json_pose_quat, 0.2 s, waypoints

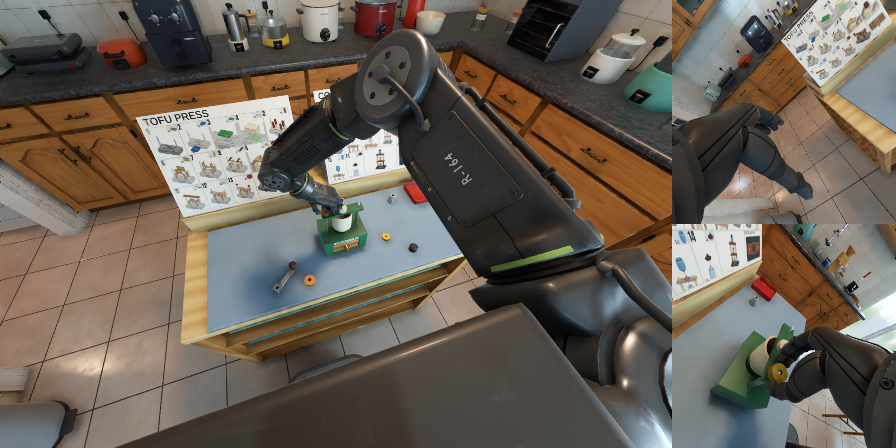R 515 -110 968, 0 0 -100, -11 -99 0, 28, tips 13 19 104, 20 59 106, 6 60 105, -8 34 55, -18 33 50. L 326 489 1186, 0 0 -100, -100 0 0, 81, tips 13 10 103, 18 -89 104, 3 -89 105, -11 -90 102, -24 -88 86. Base. Head -17 54. Camera 122 -19 1465, 56 -17 -81, -29 -96 0
{"right": {"position": [0.515, -0.110, 0.968], "rotation": [0.001, 0.999, -0.054, -0.002], "gripper": 0.028, "thumb": [0.013, 0.019, 0.104], "index": [0.020, 0.059, 0.106], "middle": [0.006, 0.060, 0.105], "ring": [-0.008, 0.034, 0.055], "little": [-0.018, 0.033, 0.050]}, "left": {"position": [0.326, 0.489, 1.186], "rotation": [0.001, 0.707, -0.707, 0.000], "gripper": 0.081, "thumb": [0.013, 0.010, 0.103], "index": [0.018, -0.089, 0.104], "middle": [0.003, -0.089, 0.105], "ring": [-0.011, -0.090, 0.102], "little": [-0.024, -0.088, 0.086]}, "base": [0.000, 0.000, 0.000], "head": [-0.299, 0.949]}

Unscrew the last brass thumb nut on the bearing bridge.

{"right": {"position": [0.515, -0.110, 0.967], "rotation": [0.002, 0.999, -0.045, -0.003], "gripper": 0.020, "thumb": [0.013, 0.023, 0.104], "index": [0.020, 0.053, 0.106], "middle": [0.006, 0.055, 0.105]}}
